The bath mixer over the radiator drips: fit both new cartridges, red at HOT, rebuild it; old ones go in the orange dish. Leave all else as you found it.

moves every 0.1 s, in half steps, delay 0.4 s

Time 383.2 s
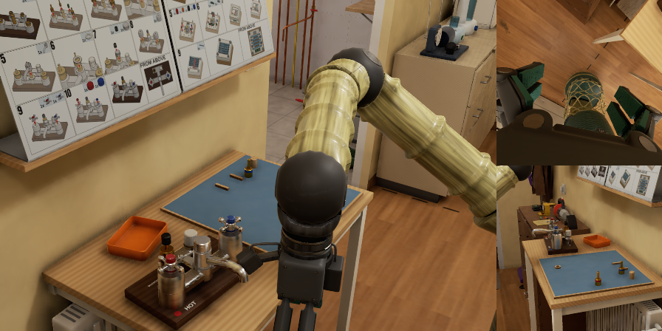C527 R525638393500600500522499597112e556585510

hold
B495500500
B482500500
B467500500
B456500500
B452500500
B456500500
B467500500
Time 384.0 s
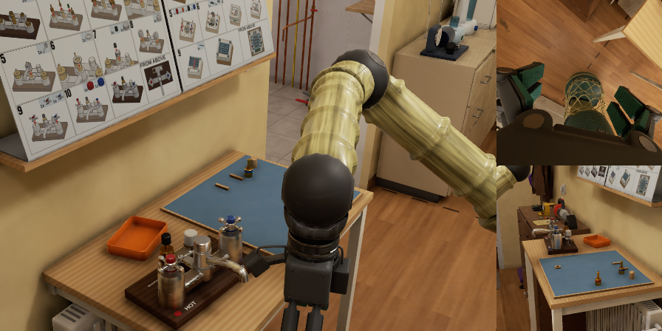C527 R529639392501600500522499597112e559585509

B482500500
hold
hold
hold
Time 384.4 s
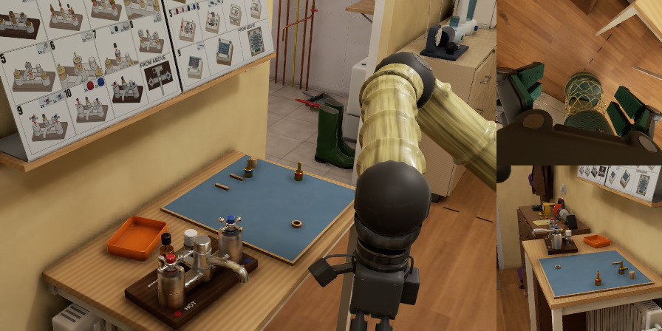C527 R549638388500600501522499597112e578585504

hold
R485502515500506500460
R466508533500514500500
R448510550498522501500
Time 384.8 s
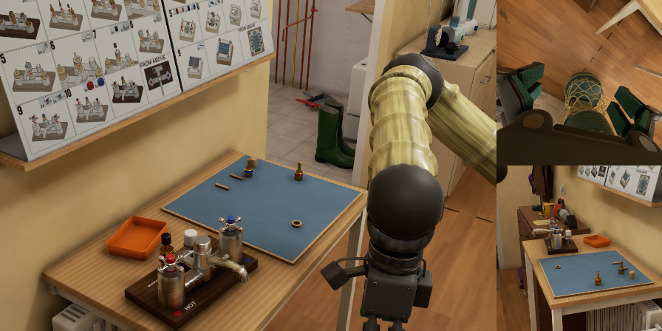C527 R551639387500600501522499597112e582585503

R436512562498528501500
R428514569500532500500
R426514570500532500500
R424514571500532500500
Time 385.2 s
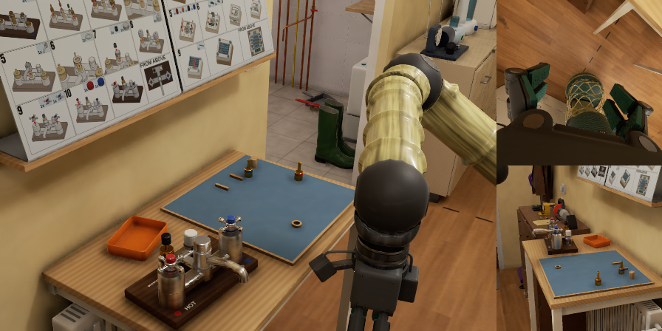C527 R546639392500600500529500596089e582585506

R426514570501532502500
R425514573503532501500
R427514572503532501500
R424514571501532502500
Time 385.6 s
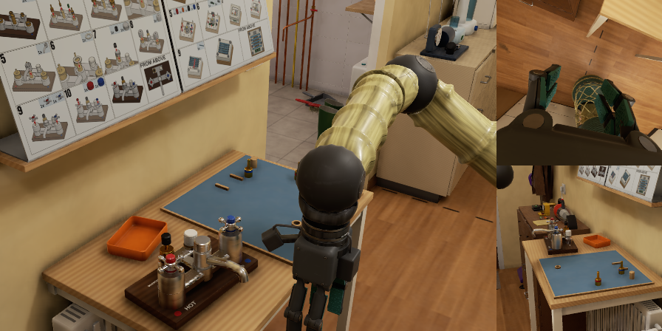C527 R530642407500600499551500586072e583589515

R424514571500532500500
R427514572500532500500
R426516570501532502500
R424514571501532502500
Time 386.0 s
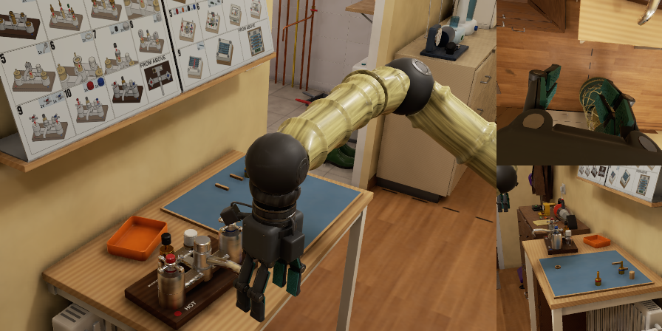C527 R514646423500600500571500571072e584592520

R424514571501532502500
R424514571501534502500
R426514570501532502500
R429512567501530502500
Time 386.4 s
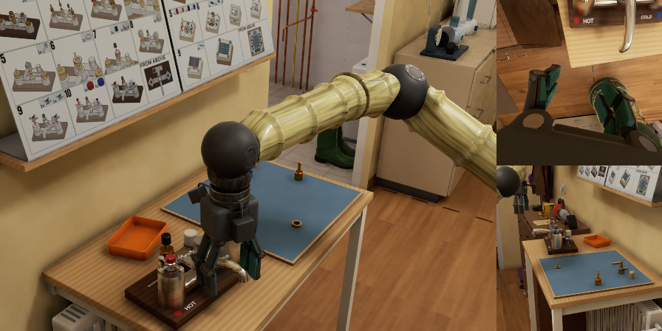C527 R497649439501600500586500551072e583596523

R436512562503528501500
R451508546503522501500
R466506531501516502500
R482502514
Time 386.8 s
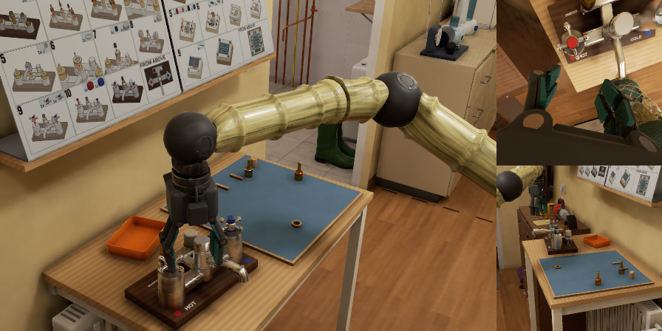C527 R481652455501600499596500529072e580600523

hold
hold
hold
hold
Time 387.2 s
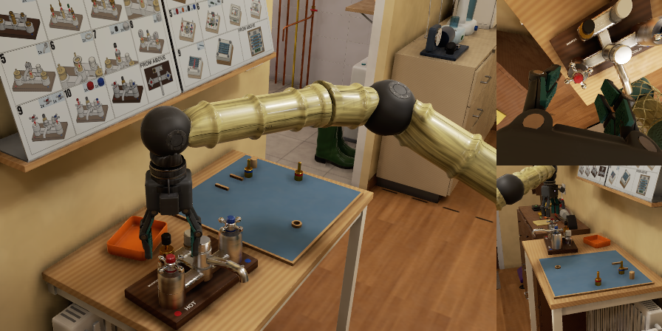C527 R471654465501600500599499513072e577604521

hold
hold
hold
hold
hold
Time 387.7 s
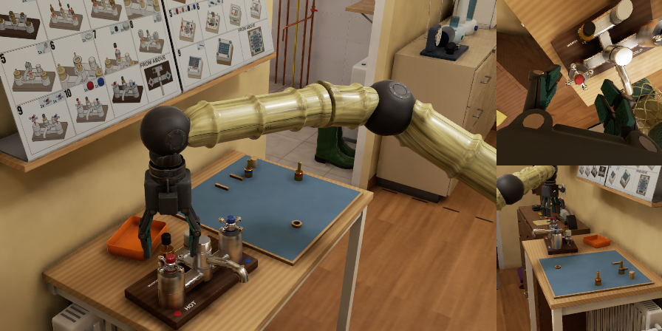C527 R471654464500600500599500514072e577604521

hold
R500520500500502500500
R501542502500504500500
R501548502
R500538500
R500520500
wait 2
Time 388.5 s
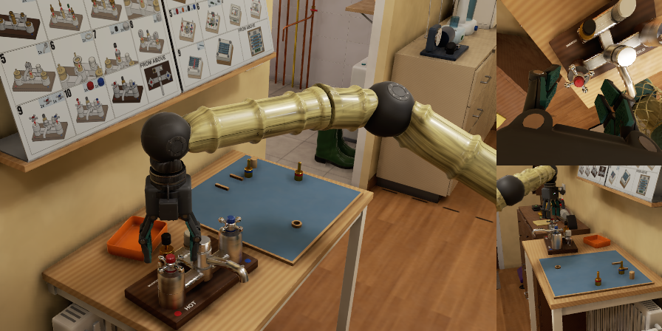C527 R471658465500600500599500512072e577606522

hold
R501500497500500500460
R501500497500500500460
R500500500500500500460
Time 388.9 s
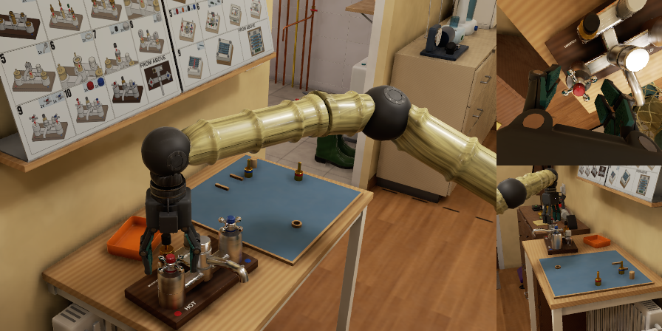C527 R471663465500600500599500512072e576608523

R502500499500500500460
R502498499500500500490
R500498500500500500490
R500496500500500500490
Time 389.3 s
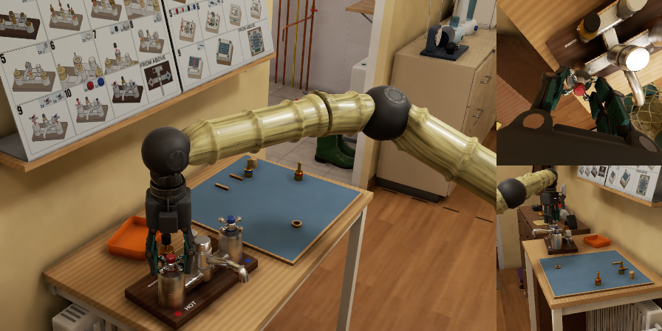C527 R471664465500600500599500512050e576608523

R500492500
R502490499
R502490499
R500484500
R500480500
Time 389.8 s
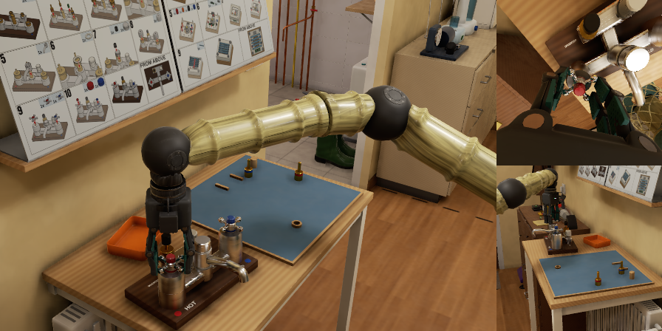C527 R471663465500600500599500512049e576608523

R502480499
R502480499
R500482500
hold
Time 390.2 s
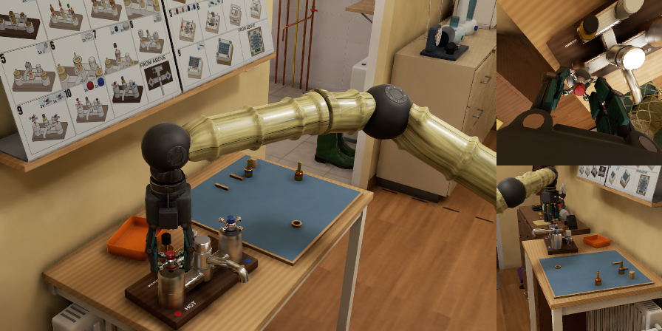C527 R471661465500600500599500512049e577607522

hold
hold
hold
R512488512
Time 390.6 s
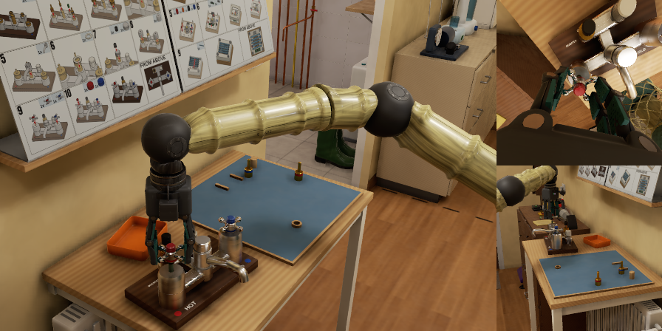C527 R471657465500600500599500512049e577605522

R524476529
R539466548
R551466560
R559474572
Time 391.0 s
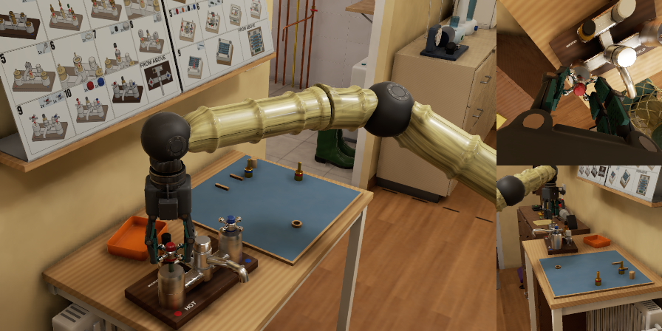C527 R471657465500600500599500512049e577605521

R561482578
R565490581e563486572
R565492581e565490572
R564494579
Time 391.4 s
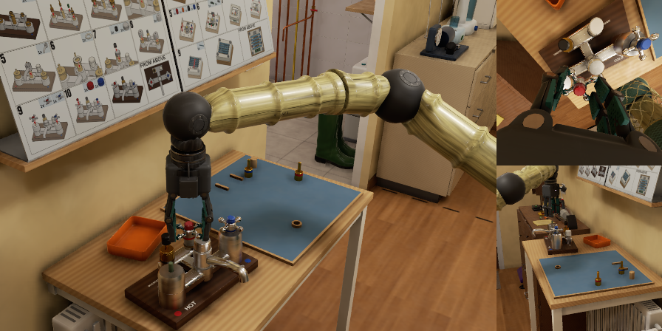C527 R480650476499600500599501512049e585601532

R564498579
R564502579
R563504577
R555522569
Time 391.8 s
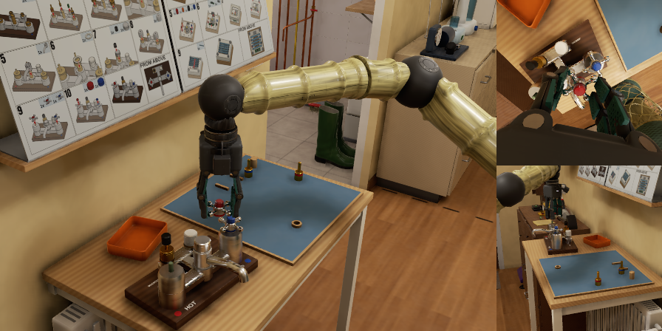C527 R494648494499600500599501512049e599599549

R546548558
R532574543
R523590527
R518596520
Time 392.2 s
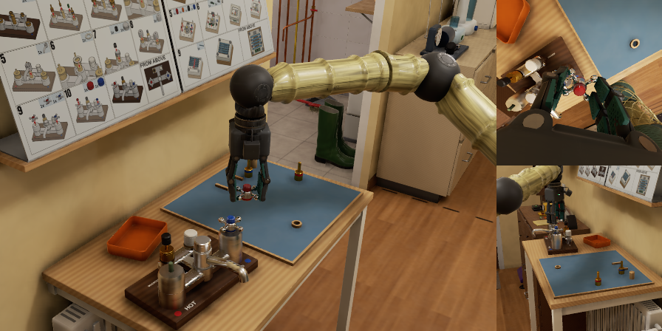C527 R508649511499600500599501512049e614600564

R514594518
R513586514
R509570509
R503548503
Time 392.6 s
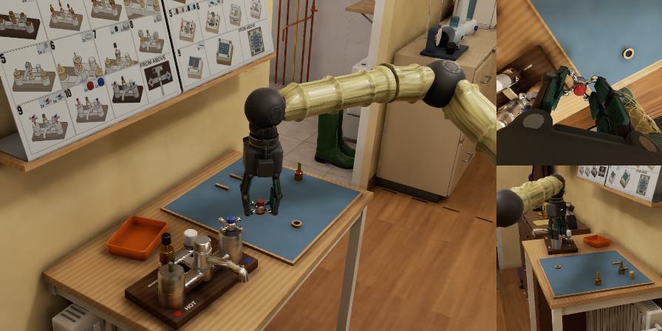C527 R514666520500600500599500512049e622608573

R502528499
R501512497
hold
hold
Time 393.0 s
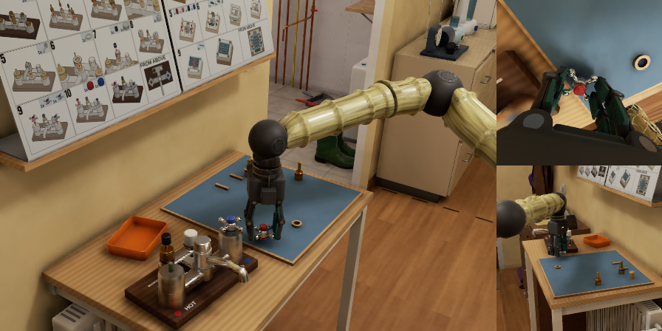C527 R517684523500600500599500512049e623615577

R500500500500500500527
R500496500
R500486500
R501472497
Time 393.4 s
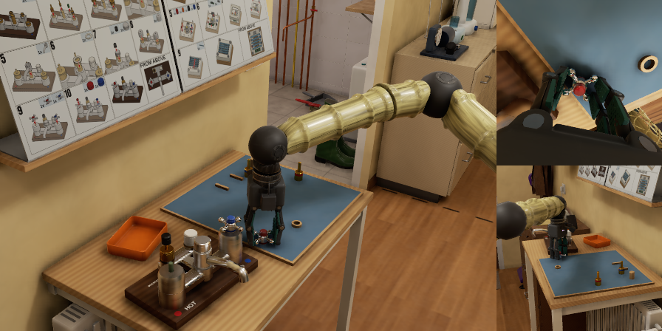C527 R517686523500600500599500512049e623616578

R500452496
R498432495
R490414487e495472485
R484404479e485468476
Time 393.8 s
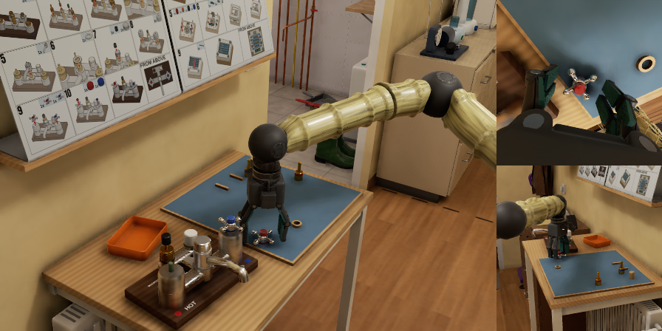C527 R517685523500600500599500512076e623616578

R478404470
R472410462
R458434446
R445462431
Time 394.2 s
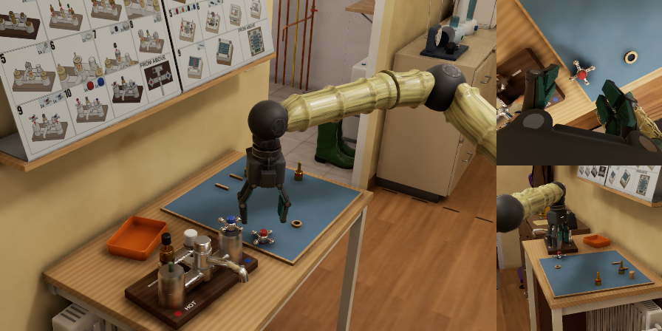C527 R515669521500600500599500512076e623611576

R436486421
R435498419
R435500419
R435502419
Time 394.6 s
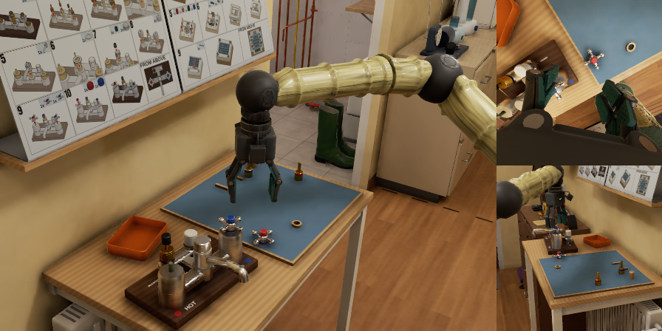C527 R508652511500600500599500512076e617603567

R436502417501498502500
R436502417
R435504419
R436508421
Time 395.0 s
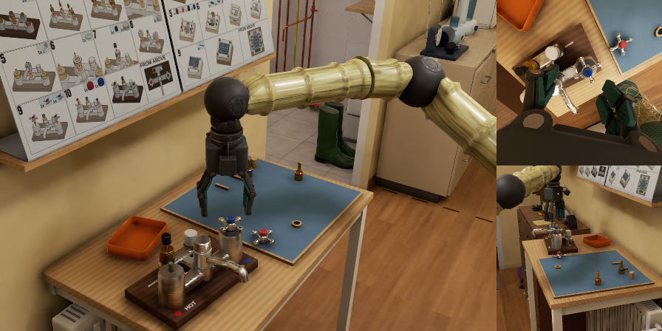C527 R493651494501600500599499512076e601600552

R441518428
R452530438
R470538463
R490538487
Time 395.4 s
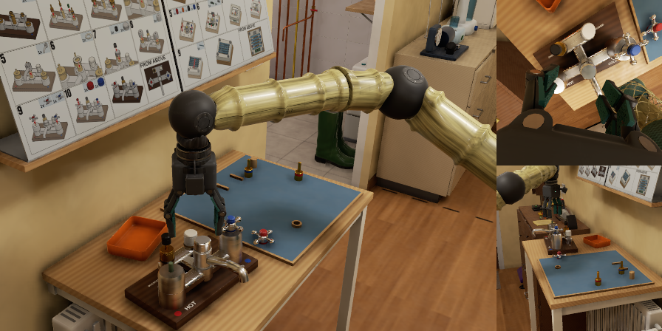C527 R479651476500600500599500513076e587600535

R499522503
hold
R500500500
hold
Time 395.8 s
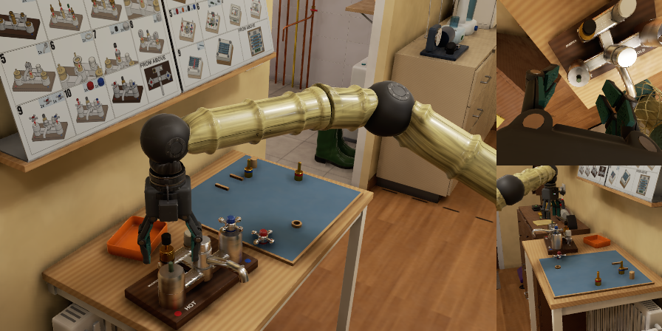C527 R471658464500600500599500513076e577605521

hold
hold
hold
R500514500
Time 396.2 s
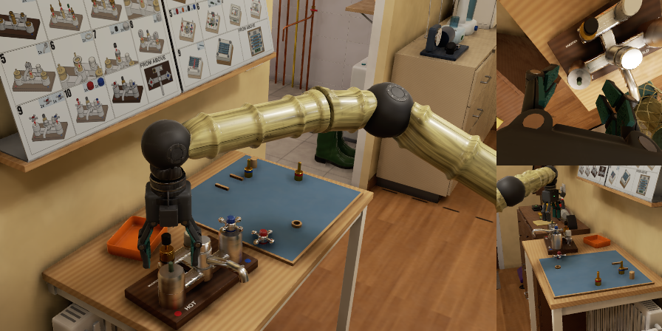C527 R471660465500600500599500513076e577606522

R500530500
R500544500
R502546499
R502538499
R499526498
R499514498
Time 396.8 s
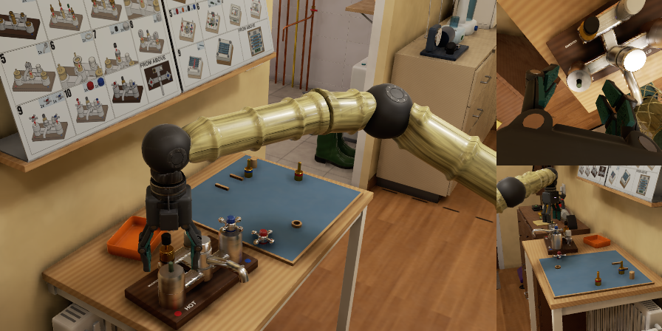C527 R471663465500600500599500513076e576607522

hold
R502498499
hold
R500498500500500500460
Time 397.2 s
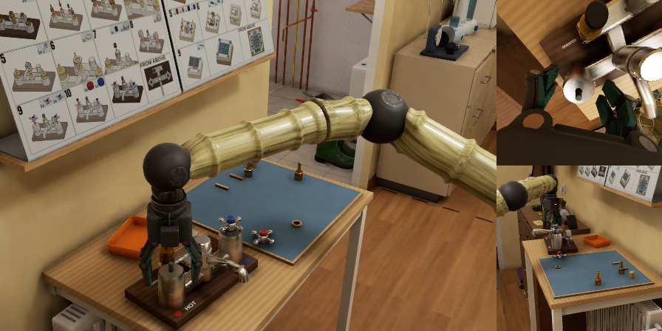C527 R471672465500600500599500513076e576610524

R500500500500500500460
R500500500500500500460
R500500500500500500460
R499500498500500500490
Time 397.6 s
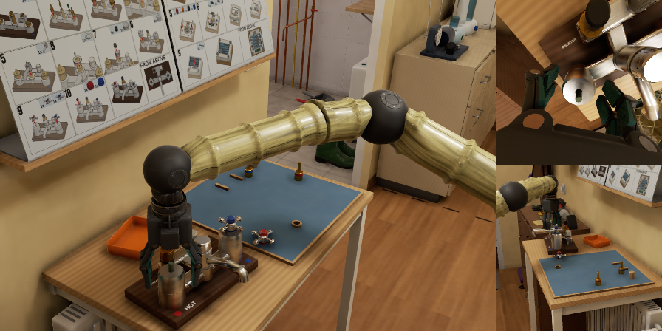C527 R471672465500600500599500513076e576611524

R501500497500500500490
R502496499500500500490
R500482500
R500464500
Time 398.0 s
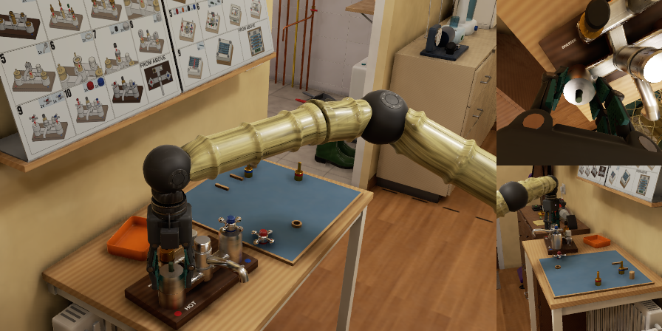C527 R471672465500600500599500513049e576611524

R501440497
R501420502
R510416522
R519428546
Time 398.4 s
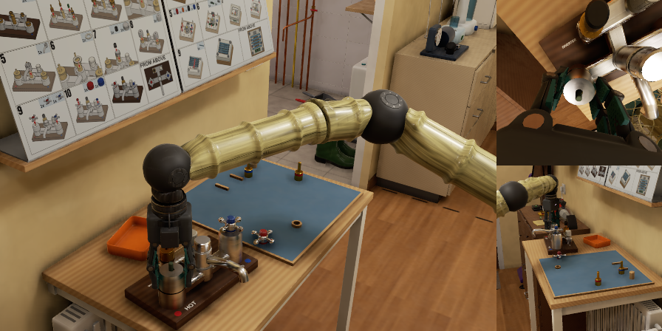C527 R470671465500600500599500513049e576610524

R529454575
R536476591
R539488597
R539490597
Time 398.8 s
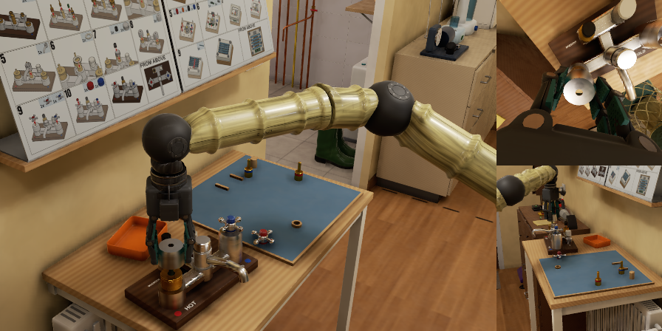C527 R471656466500600500599500513049e578604523

R540492594
R540496594
R539502597
R537514593
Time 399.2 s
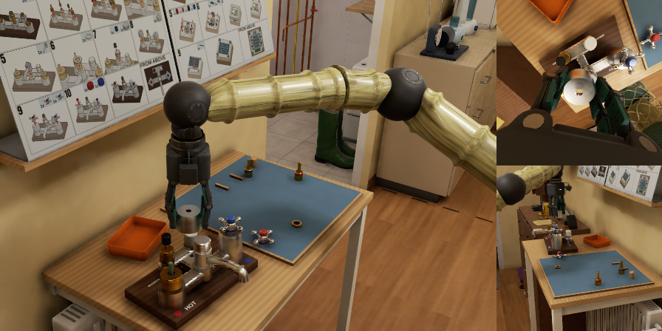C527 R479649485499600500599501513049e588601536

R533538584
R531560574
R527574565
R525580561
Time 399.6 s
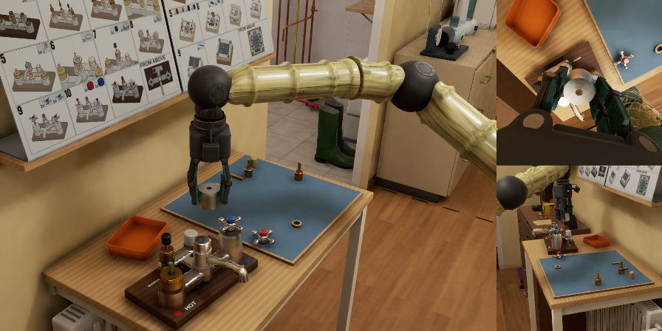C527 R487648506499600500599501513049e599602551

R524580557
R522582554
R519576542
R512568527
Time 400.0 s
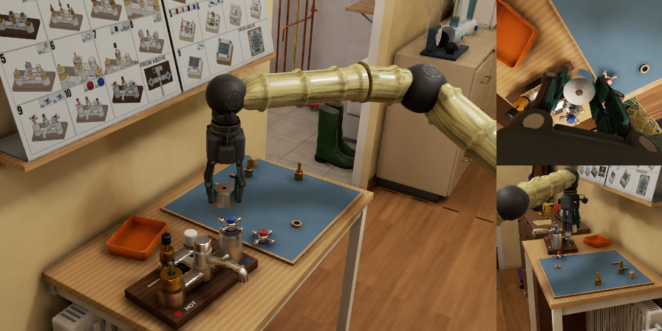C527 R494660523500600500599500513049e608608563

R506550513
R501530502
R502512499
hold
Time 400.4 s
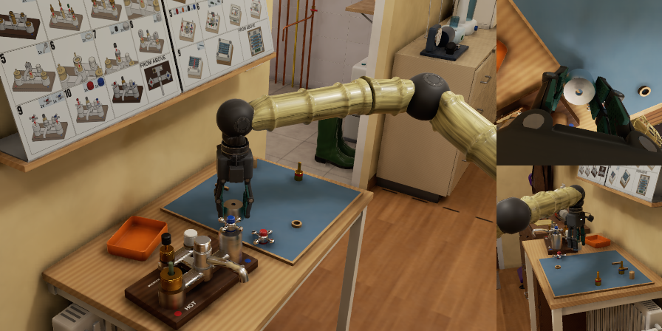C527 R499678535500600500599500513049e614616572

hold
hold
R500502500500500500518
R500498500
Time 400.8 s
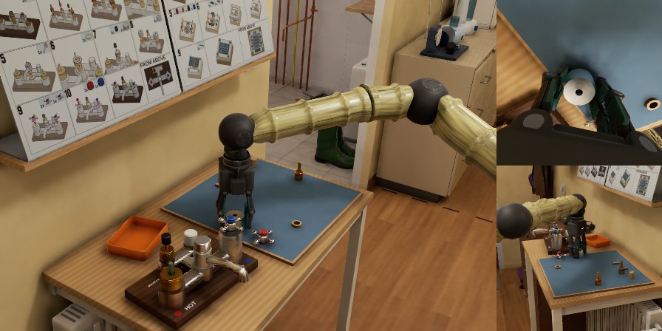C527 R499685537500600500599500513049e614619573

R500488500
R501474497500502500500
R500452496500512500500
R499436492500528500500
R494430483500554500500
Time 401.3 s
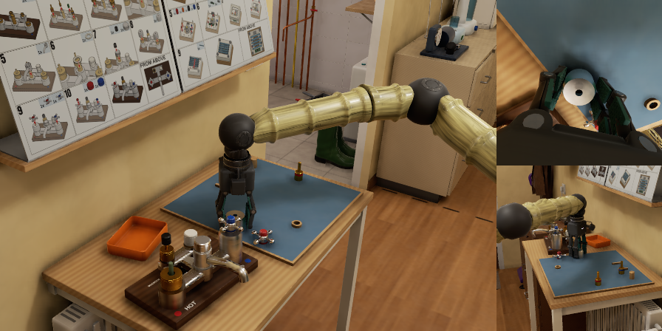C527 R499686537500600500599500513063e614619573

R490432472502578499500
R484434464500588500500
R484438459500588500500
R484440459499590498500
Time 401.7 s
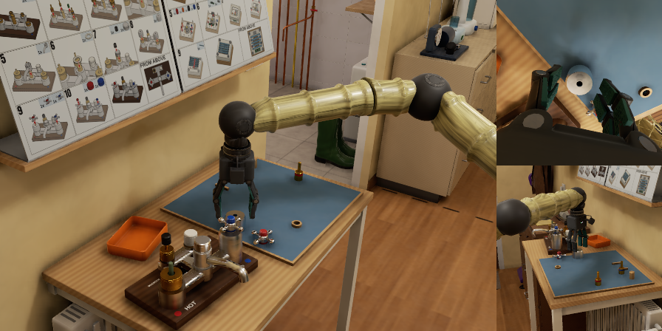C527 R499676536500600499600500502067e615615572

R482442455500588500500
R479454448500588500500
R477464440500588500500
R472480433500590500500
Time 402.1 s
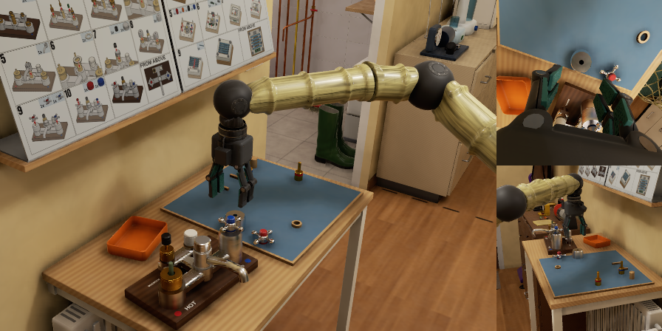C527 R496662529500600500582500443067e612605565

R473492431500588500500
R473498431500588500500
R473498431500590500500
R473498429501588502500
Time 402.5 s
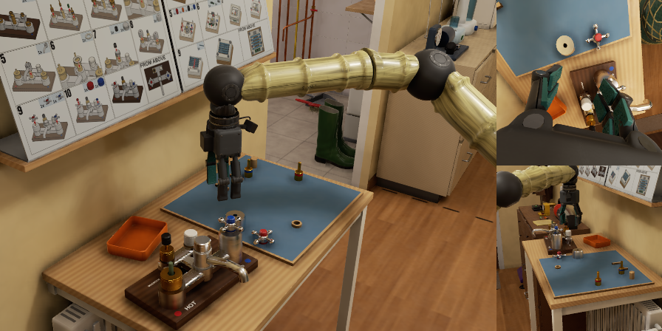C527 R492652518500600500528500404067e607596555

R473498429501588502500
R473500431498588501500
R472502432498588501500
R472504432500588500500
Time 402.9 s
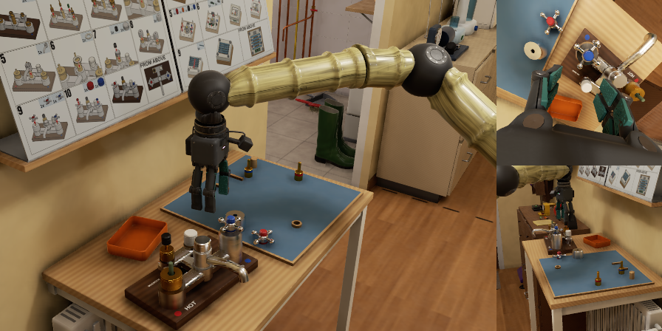C527 R486651503501600500462500408067e600589542

R473504429500590500500
R473506429500590500500
R474510433501588502500
R476520436501588502500
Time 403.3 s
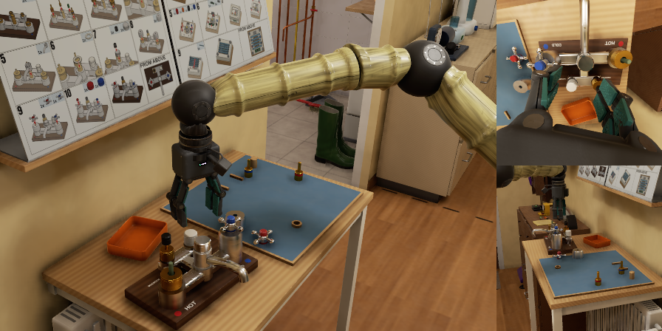C527 R480651488500600500412500452067e593585527

R478528442498584501500
R486536465498558501500
R495536489500528500500
R500522500500510500500
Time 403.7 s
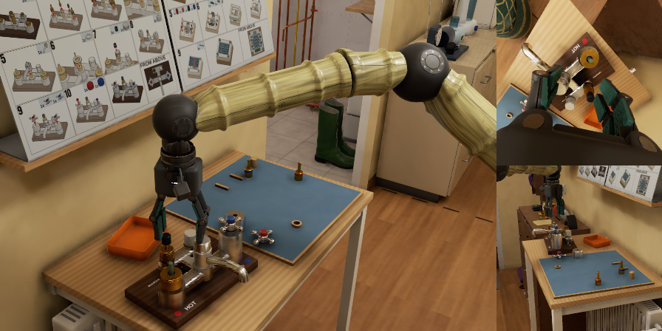C527 R474653473500600500402500518067e587582511

R500506500
hold
hold
hold
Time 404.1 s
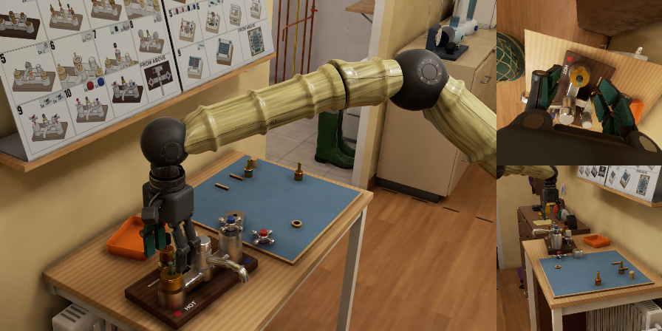C527 R471660465500600500419500558067e583582502

hold
hold
R500514500
R501532502
R501546502
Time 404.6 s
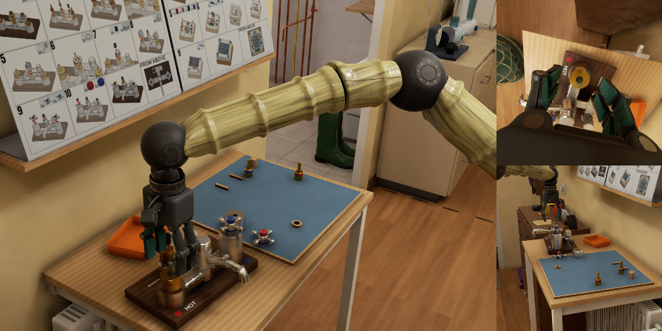C527 R471661465500600500419500559067e583583502

R500548500
R499540498
R500526500
R502514499
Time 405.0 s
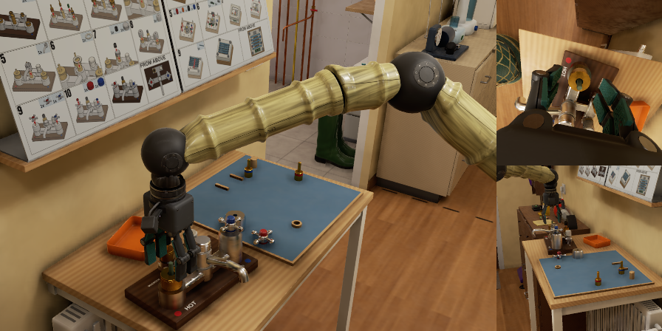C527 R470665465500600500419500559067e582584503

hold
hold
hold
R500500500500500500461
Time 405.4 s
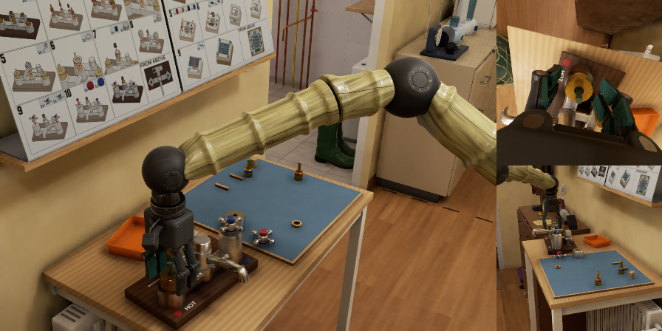C527 R470673465500600500419500559067e581587503

hold
hold
hold
hold
hold
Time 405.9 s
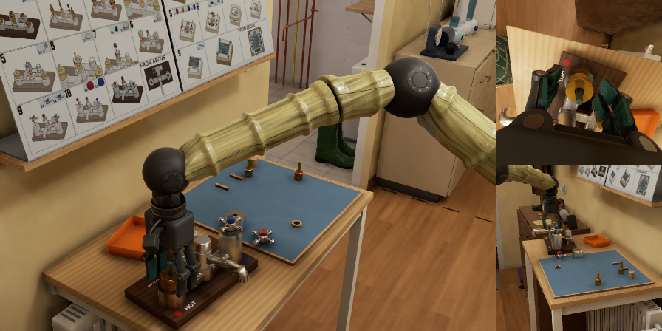C527 R470674465500600500419500559063e581587504

R500498500500488500500
R500498500500466500500
R500498500500438500500
R500498500501414502500e497516523
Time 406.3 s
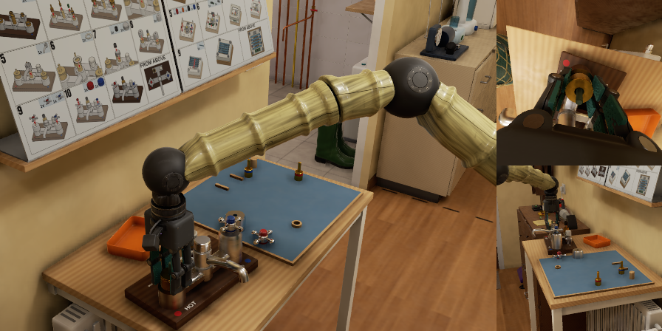C527 R470674465500600500419500559038e581587504

R500498500501400502500
R500498500501396502500
R500498500500396500500
R500498500500396500500
